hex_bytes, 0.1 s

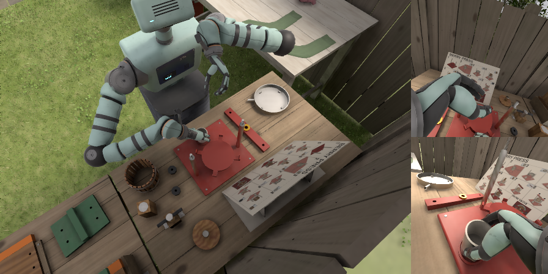R -65 908 449, 19 90 40, 90 0 -43, 48, tips 14 10 104, 18 70 105, 3 70 105. L -10 614 476, -46 51 -73, -88 -11 47, 25, tips 13 -21 105, 18 -58 105, 4 -58 105. Base. Camera 966, -5 90 43, 100 5 0

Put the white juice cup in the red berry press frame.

7E67FC83880080080098B800800800800800800800800800800800800800800800B1F800800800800800800800800800800800800
